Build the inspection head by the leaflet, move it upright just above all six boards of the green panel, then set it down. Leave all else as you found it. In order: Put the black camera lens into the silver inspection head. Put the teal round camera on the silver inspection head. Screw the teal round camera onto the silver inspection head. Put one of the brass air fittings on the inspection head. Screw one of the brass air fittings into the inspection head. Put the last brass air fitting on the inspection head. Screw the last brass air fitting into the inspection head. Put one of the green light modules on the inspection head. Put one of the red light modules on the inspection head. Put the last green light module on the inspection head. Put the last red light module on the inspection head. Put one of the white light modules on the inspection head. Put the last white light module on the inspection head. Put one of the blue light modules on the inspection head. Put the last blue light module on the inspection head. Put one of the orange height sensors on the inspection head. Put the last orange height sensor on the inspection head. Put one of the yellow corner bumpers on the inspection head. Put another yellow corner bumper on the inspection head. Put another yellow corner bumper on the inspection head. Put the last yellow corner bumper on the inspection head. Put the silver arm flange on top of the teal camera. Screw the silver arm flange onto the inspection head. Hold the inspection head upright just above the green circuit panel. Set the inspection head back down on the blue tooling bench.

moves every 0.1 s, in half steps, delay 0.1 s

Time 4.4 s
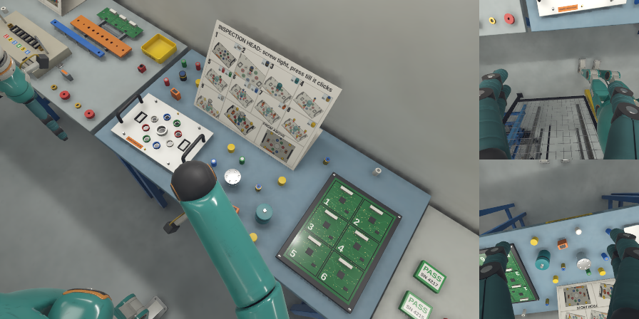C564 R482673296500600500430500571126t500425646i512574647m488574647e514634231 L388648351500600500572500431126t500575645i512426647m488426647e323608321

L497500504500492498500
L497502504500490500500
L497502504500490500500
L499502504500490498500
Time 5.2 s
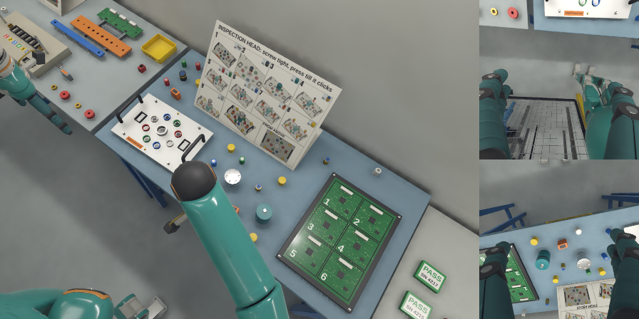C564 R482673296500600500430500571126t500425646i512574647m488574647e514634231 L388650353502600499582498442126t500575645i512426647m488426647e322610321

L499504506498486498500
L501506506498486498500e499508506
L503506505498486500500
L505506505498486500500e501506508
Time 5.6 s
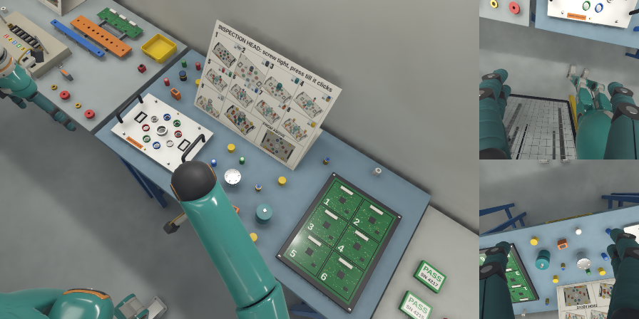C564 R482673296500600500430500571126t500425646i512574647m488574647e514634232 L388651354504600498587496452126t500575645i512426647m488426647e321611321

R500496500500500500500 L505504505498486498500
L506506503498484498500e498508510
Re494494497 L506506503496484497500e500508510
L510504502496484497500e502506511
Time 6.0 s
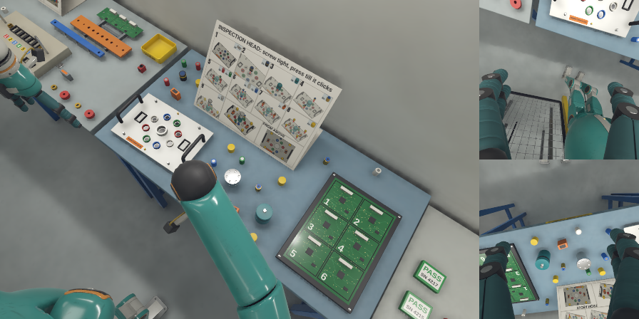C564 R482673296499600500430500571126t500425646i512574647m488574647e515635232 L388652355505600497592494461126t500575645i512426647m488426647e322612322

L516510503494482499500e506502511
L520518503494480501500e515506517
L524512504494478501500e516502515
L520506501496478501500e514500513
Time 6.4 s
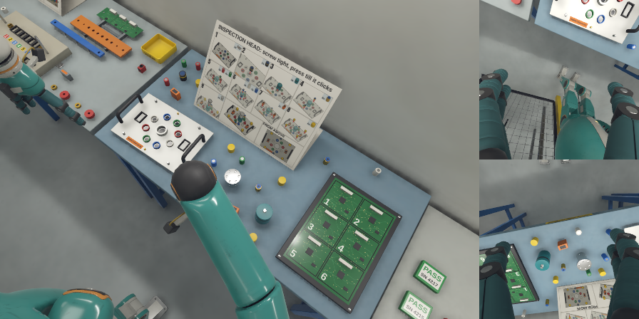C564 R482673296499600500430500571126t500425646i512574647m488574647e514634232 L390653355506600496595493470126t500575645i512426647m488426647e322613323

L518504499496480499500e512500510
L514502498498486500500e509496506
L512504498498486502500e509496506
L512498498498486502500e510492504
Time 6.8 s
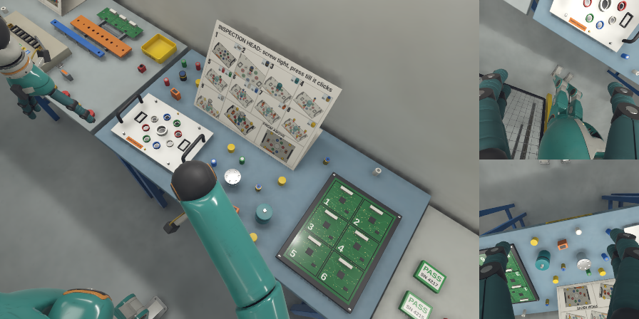C564 R482673296499600500430500571126t500425646i512574647m488574647e514634232 L394654355507600494598492483126t500575645i512426647m488426647e325613326

L512498498498486502500e510492504
L512498498500488502500e510494504
L511498498500488502500e508492501
L511498498500486502500e510490502
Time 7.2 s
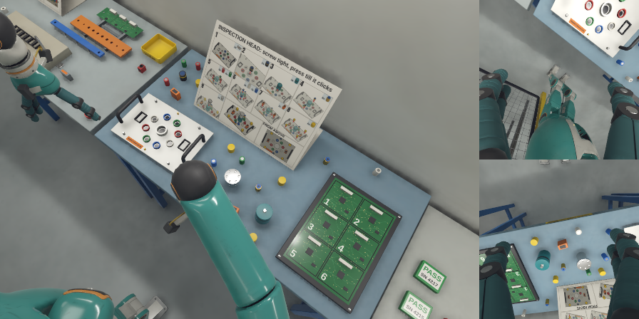C564 R482673296499600500430500571126t500425646i512574647m488574647e514634232 L396654355506600494600494494126t500575645i512426647m488426647e327611327

L509496497500486502500e510490502
L507496497502488502500e508492501
L506494499502488502500e508490499
L506494499502488502500
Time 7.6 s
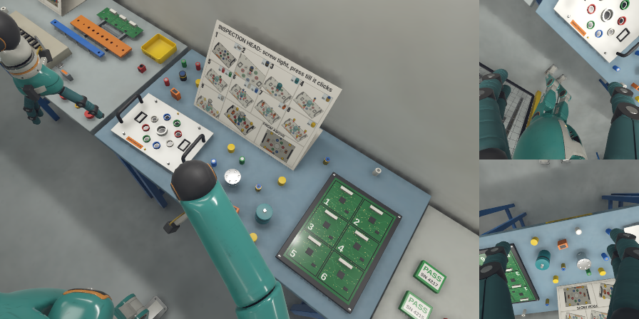C564 R482673296499600500430500571126t500425646i512574647m488574647e514634232 L398653354505600495600495504126t500575645i512426647m488426647e329609327

L504494499502488502500e507486495
L502494498501488504500
L503492496502488502500e505486495
L500496498502490502500e503486494
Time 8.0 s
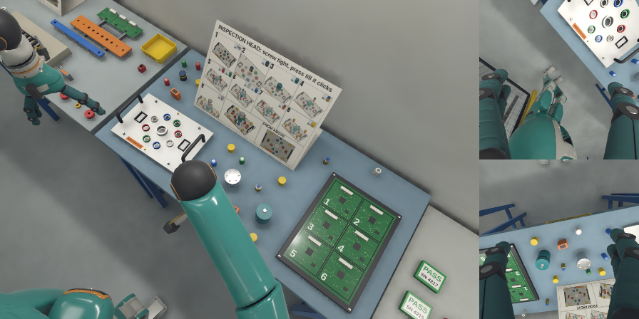C564 R482673296500600500430500571126t500425646i512574647m488574647e514634232 L399652354503600496599498513126t500575645i512426647m488426647e330607327

L500492500502490502500
L498494500502490502500e503490496
L498494500502490502500
L498494498502492502500e503488494
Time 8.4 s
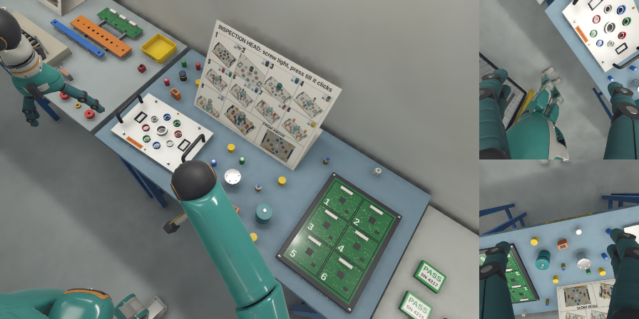C564 R482672296500600500430500571126t500425646i512574647m488574647e514634231 L399650354502600497598499521126t500575645i512426647m488426647e331604326

L498496500502492502500
L498494500502492500500
L498496500502492500500e497492493
L498496500502494500500e499490494
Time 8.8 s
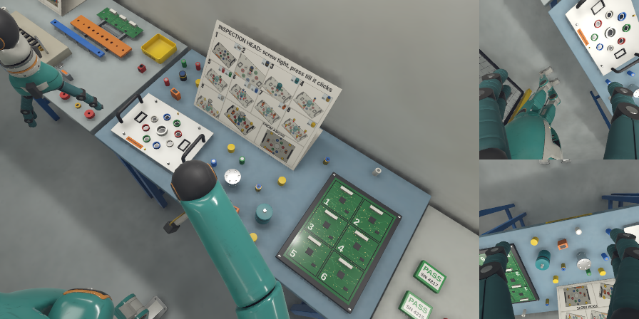C564 R482673296499600500430500571126t500425646i512574647m488574647e514634232 L399649354501600499596500527126t500575645i512426647m488426647e331603325

L498496500502496500500e499494496
L498498500502496502500e500496498
Le500496498
L498500500500498500500
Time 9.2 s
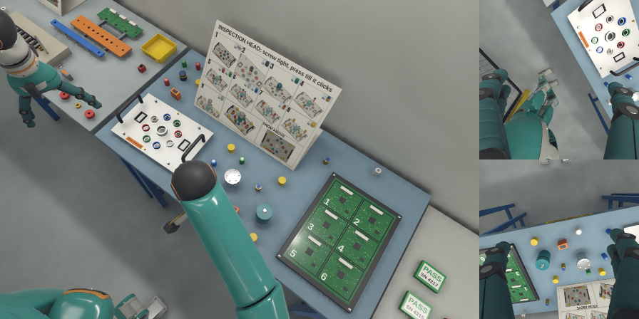C564 R482673296500600500430500571126t500425646i512574647m488574647e514634232 L398648354500600500595500530126t500575645i512426647m488426647e330601324

hold
L500498502
hold
L500500500
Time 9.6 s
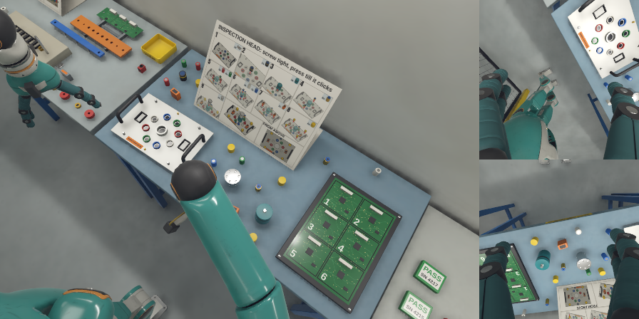C564 R482673296500600500430500571126t500425646i512574647m488574647e514634232 L398648354500600500595500531126t500575645i512426647m488426647e330601324

hold
hold
B506502502
B516505505
B527509509
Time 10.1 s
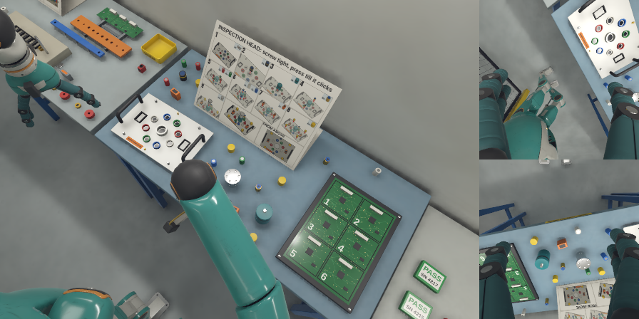C564 R482672297500600500430499571126t500425646i512574647m488574647e514634233 L398648354500600500595500531126t500575645i512426647m488426647e330601325

B538513513
B547516516
B553518518
B558520519
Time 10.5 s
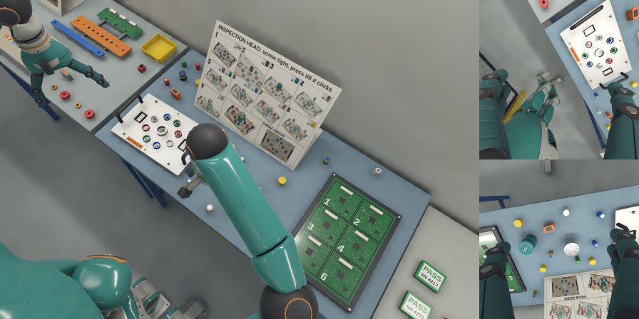C564 R487673317500600500427500568126t500425646i512574647m488574647e521634251 L401648371500600500594500535126t500575645i512426647m488426647e334601336

B561521520
B561521521
B560520521
B556519519
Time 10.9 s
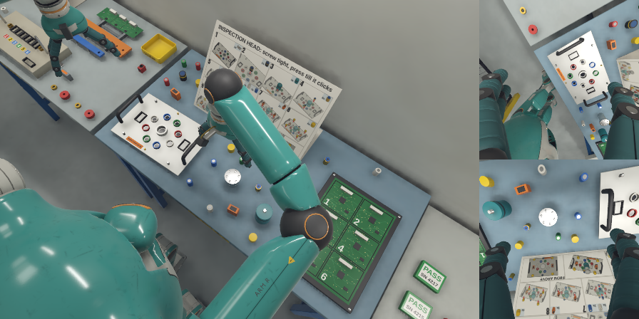C564 R493673348499600500423500563126t500425646i512574647m488574647e531634283 L404649396500600500591500541126t500575645i512426647m488426647e339601357

B550517517
B543514514
B533511511
B523508508
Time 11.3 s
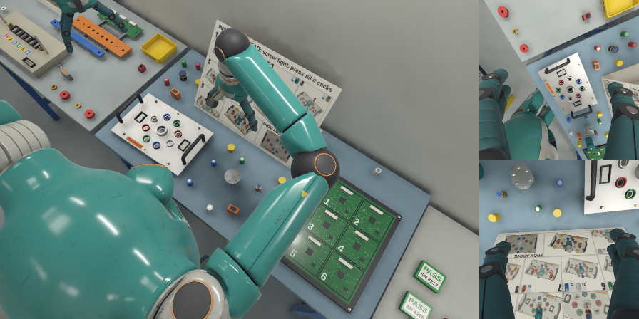C564 R497673372499600500420500560126t500425646i512574647m488574647e538634310 L405649416500600500589500545126t500575645i512426647m488426647e342601374

B512504504
hold
hold
hold
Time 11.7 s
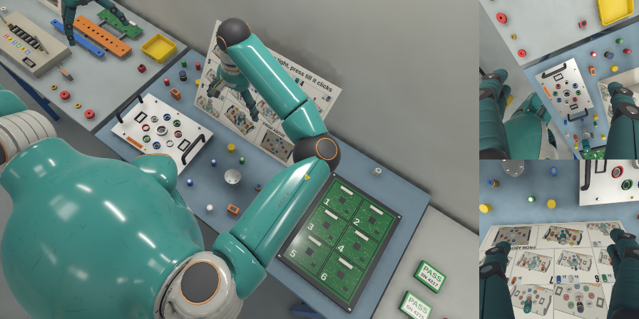C564 R497673377499600500419500559126t500425646i512574647m488574647e540634319 L405649420500600500589500546126t500575645i512426647m488426647e343601379

hold
hold
hold
hold
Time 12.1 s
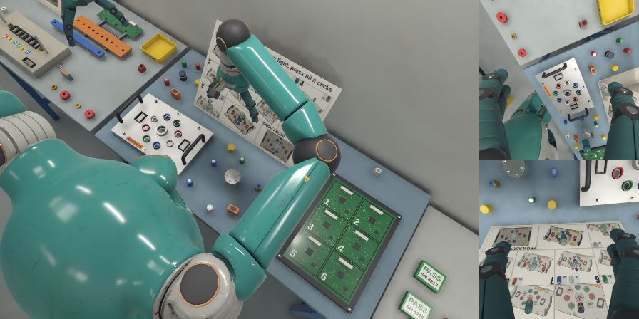C564 R497673377499600500419500559126t500425646i512574647m488574647e540634318 L405649420500600500589500546126t500575645i512426647m488426647e343601379

hold
hold
hold
L517522509500504500500t500492500i500509500m500509500
L535546518500510500500t500488500i500512500m500512500
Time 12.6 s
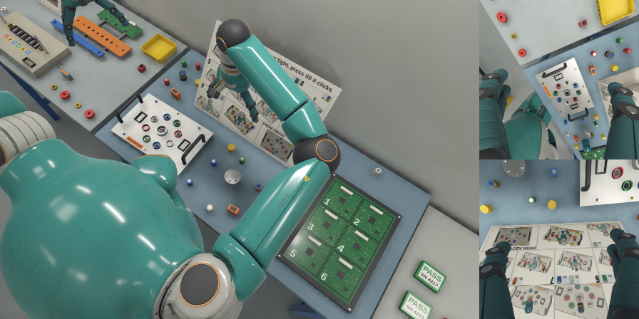C564 R497673377499600500419500559126t500425646i512574647m488574647e540634318 L405648420500600500589500546126t500575645i512426647m488426647e343601379

L554568527500520500500t500489500i500511500m500511500
L567582534500528500500t500492500i500511500m500511500
L573590537500534500500t500493500i500511500m500511500
L573590537500536498500t500494500i500511500m500511500
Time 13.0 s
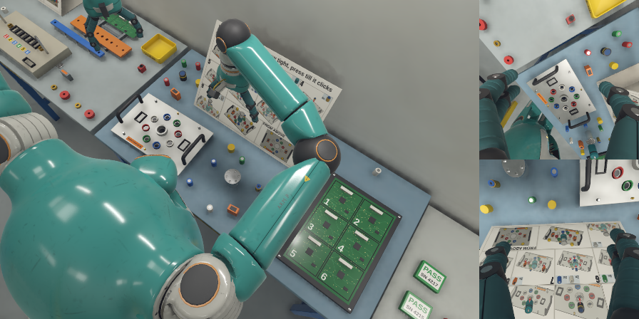C564 R497673376500600500419500559126t500425646i512574647m488574647e540634318 L416662425499600500594501533104t500562646i512440647m488440647e353598385

L573592537500538498500t500494500i500511500m500511500
L571590536502540498500t500493500i500511500m500511500
L573590537502540498500t500492500i500511500m500511500
L573590537500536498500t500492500i500511500m500511500
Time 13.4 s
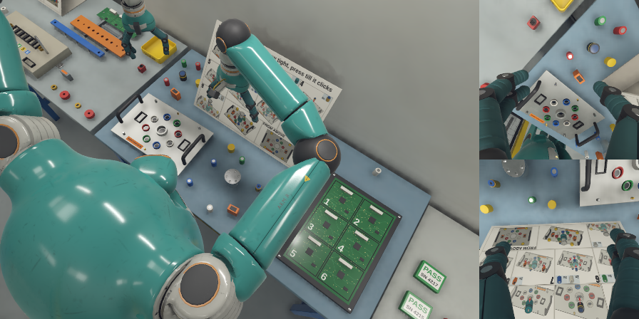C564 R497673377500600500419500559126t500425646i512574647m488574647e540634318 L431682433499600499600501505082t500554646i512454647m488454647e372601395

L569592534500532498500t500491500i500512500m500512500
L564590531502526498500t500491500i500510500m500510500
L547574524502516498500t500491500i500505500m500505500
L528554515t500489500i500503500m500503500
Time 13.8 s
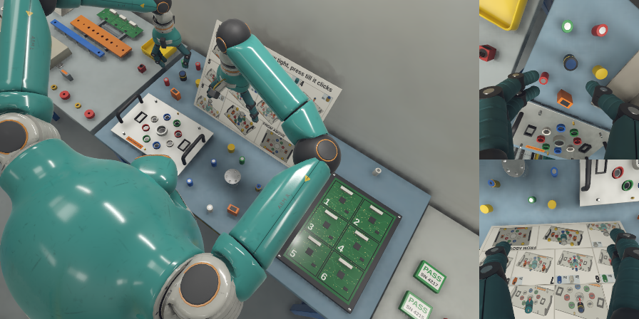C564 R497673377500600500419500559126t500425646i512574647m488574647e540634318 L446702441499600499598501481058t500543646i512468647m488468647e391612403

L513528508500502498500t500500499
L504510503t500493498i500508498m500508498
L500500500t500495500i500501500m500501500
Lt500495500i500499500m500499500
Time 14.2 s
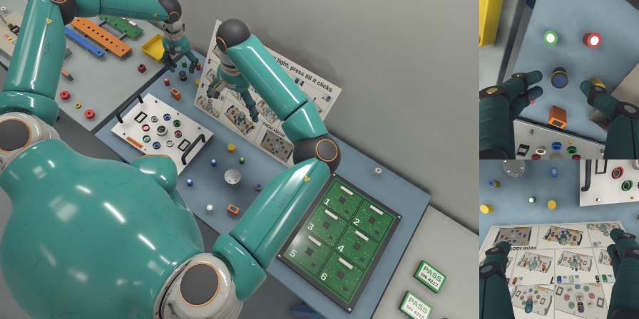C564 R497672377500600500419500559126t500425646i512574647m488574647e540634318 L450710443500600499598500478047t500536645i512472647m488472647e396618404

L500500500502500500500i500499500m500499500
L502508498t500498500i500499500m500499500
L503516494
L501522494t500499500
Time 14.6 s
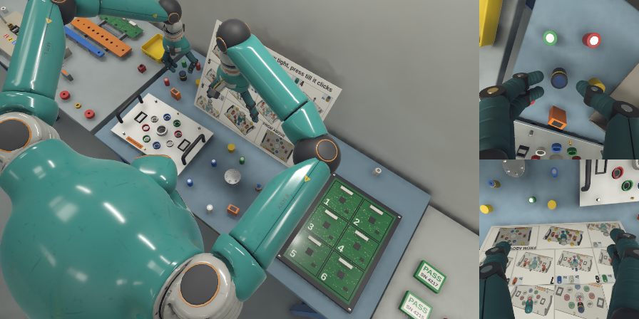C564 R497673377499600500419500559126t500425646i512574647m488574647e540634318 L450710443500600500597500478042t500531645i512472646m488472646e396618404

L500522498t500496500i500504500m500504500
L500518500t500488500i500512500m500512500
L502512500t500488500
L500508500t500488500i500512500m500512500
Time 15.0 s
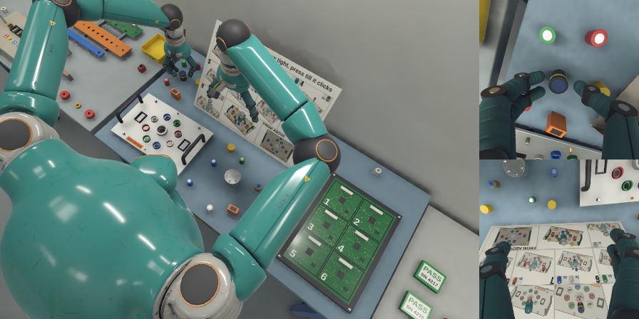C564 R497673377499600500419500559126t500425646i512574647m488574647e540634318 L450715442500600500598500478032t500526645i512476647m488476647e397620405

L500504500t500497499i500502499m500502499
Lt500493497i500505498m500505498
Lt500488494i500509496m500509496
Lt500486494i500511496m500511496
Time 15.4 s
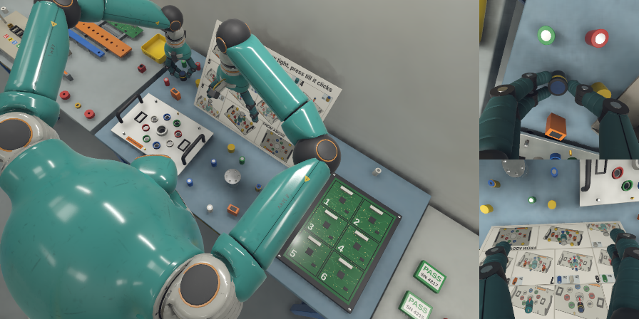C564 R497673376499600500419500559126t500425646i512574647m488574647e540634318 L451716442500600500598500478018t500518645i512483646m488483646e397621405

Li500511496
L500494500e502490498
L497468495
L494442485502502500500
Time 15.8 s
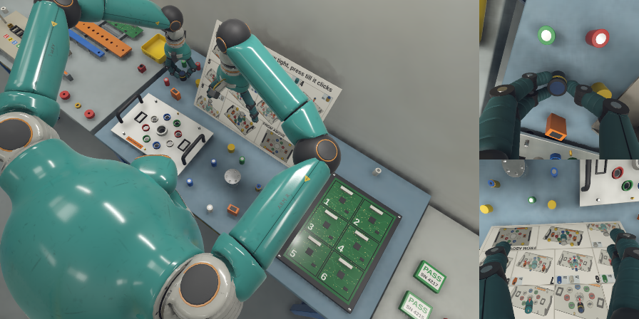C564 R497673377499600500419500559126t500425646i512574647m488574647e540634318 L450716442500600500598500478017t500517644i512483646m488483646e397620405

L481436454
L467450419
L461472396500502502500
L461492380e449460479
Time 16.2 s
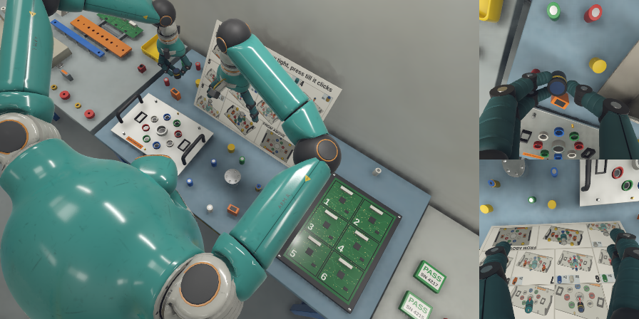C564 R497673377499600500419500559126t500425646i512574647m488574647e540634318 L447704432500600502597500477017t500517644i512483646m488483646e388610402

L471502373500502502500e462472483
L477502370500502502500e469486489
L479504371e485494493
L482506377498502502500
